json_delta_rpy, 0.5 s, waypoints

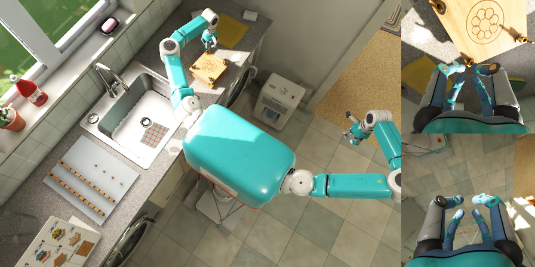R 417 -384 230, 0 0 -100, 50 -86 0, 26, tips 0 -20 123, 20 0 123, 0 20 123, -20 0 123. L 520 499 154, 1 0 -100, -97 -26 -1, 21, tips 0 17 122, 16 0 122, 0 -17 123, -17 0 123. Base. Camera -330 -90 1438, 27 23 -93, 58 -81 -3

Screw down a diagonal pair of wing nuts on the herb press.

{"right": {"position": {"x": 0.8, "y": 0.4, "z": -0.5}, "rotation": {"roll": 0.2, "pitch": -0.3, "yaw": 0.1}, "thumb": {"thumb_x": 0.0, "thumb_y": 0.0, "thumb_z": -0.4}, "index": {"index_x": 0.3, "index_y": 0.0, "index_z": 0.1}, "middle": {"middle_x": 0.0, "middle_y": 0.3, "middle_z": 0.1}, "ring": {"ring_x": -0.3, "ring_y": 0.0, "ring_z": 0.1}}, "left": {"position": {"x": 1.6, "y": -100.2, "z": 0.5}, "rotation": {"roll": -0.7, "pitch": 0.1, "yaw": 58.6}, "grip": 0.19, "thumb": {"thumb_x": 0.0, "thumb_y": 1.9, "thumb_z": 0.3}, "index": {"index_x": 2.8, "index_y": 0.0, "index_z": 0.6}, "middle": {"middle_x": 0.0, "middle_y": -2.1, "middle_z": 0.4}, "ring": {"ring_x": -2.2, "ring_y": 0.0, "ring_z": 0.3}}, "base": {"forward": -0.2, "left": 0.0, "turn_left": -0.1}}
